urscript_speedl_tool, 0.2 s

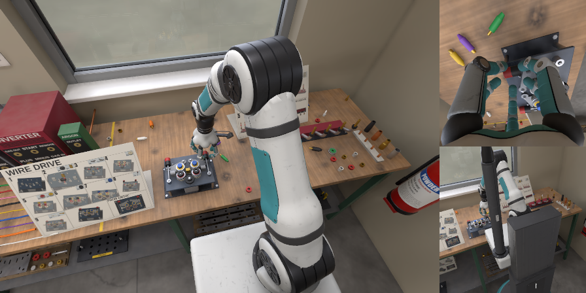R -59 739 533, -3 100 0, -84 -2 -55, 43, tips 0 -29 147, 28 -9 147, 18 24 147, -17 24 147, -31 -10 146. Base. Camera 1702, 0 80 60, 100 0 0

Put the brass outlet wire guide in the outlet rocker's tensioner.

speedl(in_tool([-0.026, -0.144, -0.069, 0.03, 0.01, 0.13]), a=5)
rq_move(214)
set_thumb([0.000, 0.018, 0.000])
set_index([-0.017, 0.004, 0.000])
set_middle([-0.018, -0.027, 0.001])
set_ring([0.010, -0.015, 0.000])
set_little([0.035, 0.010, 0.000])
set_base([0.000, 0.000, 0.00])
